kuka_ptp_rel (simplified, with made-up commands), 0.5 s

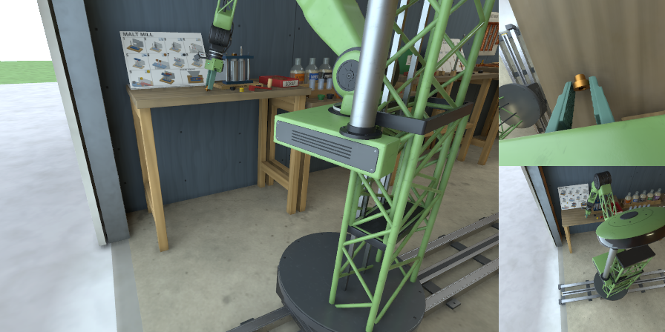R joints 1 40 113 34 28 -108, 808 44 814, 6 26 -96, 97 -24 0, 26. Torso joints 560. Base. Camera -367 773 1018, 70 -59 -40, -64 -77 1

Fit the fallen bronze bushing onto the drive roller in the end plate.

PTP_REL {A1 -4.91, A2 0.11, A3 -2.47, A4 -37.18, A5 2.87, A6 37.92}
GRIP(0.0)
